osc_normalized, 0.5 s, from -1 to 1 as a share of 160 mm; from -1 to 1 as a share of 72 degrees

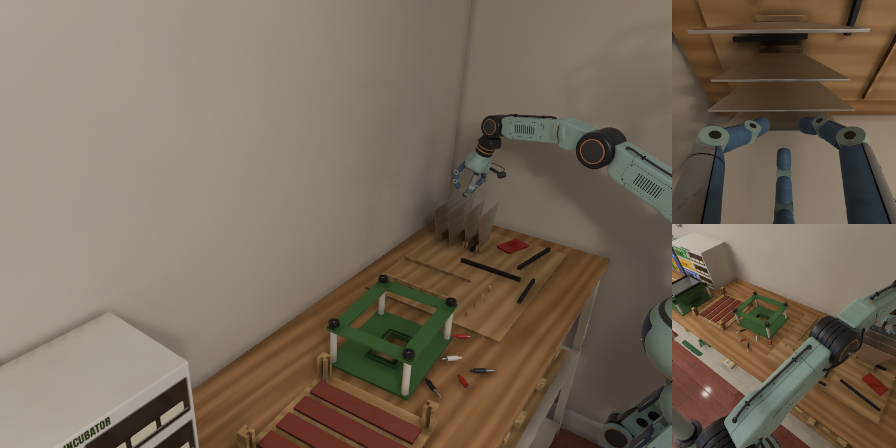R 740 -181 1036, 31 0 -95, 48 86 15, 38, tips 0 -27 147, 24 13 146, -24 13 147. Base. Camera 57 1493 1739, 54 -72 -44, -80 -60 2

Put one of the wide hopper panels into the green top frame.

[0.000, 0.000, 0.000, 0.000, 0.000, 0.000, 0.46, 0.000, 0.000, 0.000, 0.000, 0.000, 0.000, 0.000, 0.000, 0.000, 0.000, -0.031, 0.000]
